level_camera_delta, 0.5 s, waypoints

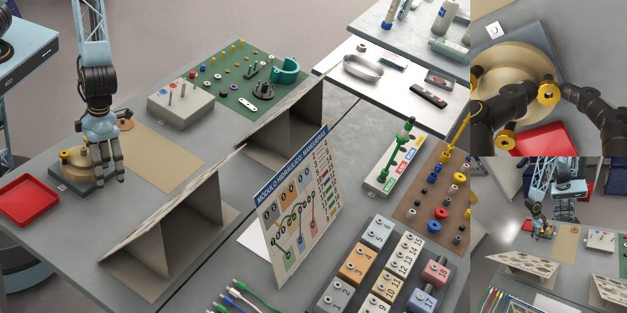R -203 1134 1169, 1 100 0, 51 -1 -86, 22, tips 0 -23 175, 30 94 177, 0 22 178, -30 95 176. Base. Camera 1239, 12 67 74, 98 -18 0

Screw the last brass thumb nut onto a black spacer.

R498500499500531500483t500534482i500500500m500448467r500500500 B500500500
